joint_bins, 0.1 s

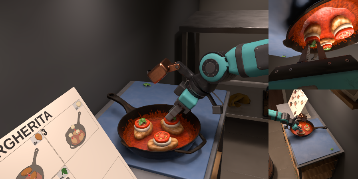R joints -4 -3 115 16 32 -25, 729 76 75, 59 18 -79, -30 95 0, 24. Camera 294 636 518, 66 -61 -44, -71 -70 -8

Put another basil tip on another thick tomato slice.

128 128 128 125 128 132 97
